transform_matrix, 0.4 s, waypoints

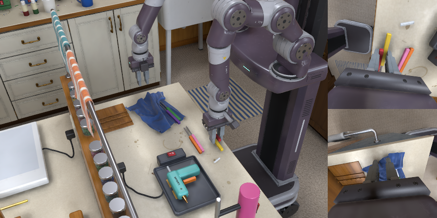R 488 -189 880, 0 0 -100, -100 -2 0, 23. L 334 193 824, -1 0 -100, 100 2 -1, 21. Base. Camera 823 1033 1780, -25 -72 -64, -93 36 -4
right matrix: 0.017 -1.000 0.005 0.488 -1.000 -0.017 -0.003 -0.189 0.003 -0.004 -1.000 0.880; gripper: 0.023
left matrix: -0.017 1.000 -0.006 0.334 1.000 0.017 0.001 0.193 0.001 -0.006 -1.000 0.824; gripper: 0.021
base: 0.000 0.000 0.000

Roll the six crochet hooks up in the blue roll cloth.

right matrix: 0.017 -1.000 0.005 0.488 -1.000 -0.017 -0.002 -0.189 0.002 -0.005 -1.000 0.880
left matrix: -0.017 1.000 -0.006 0.334 1.000 0.017 0.001 0.193 0.001 -0.006 -1.000 0.818; gripper: 0.016
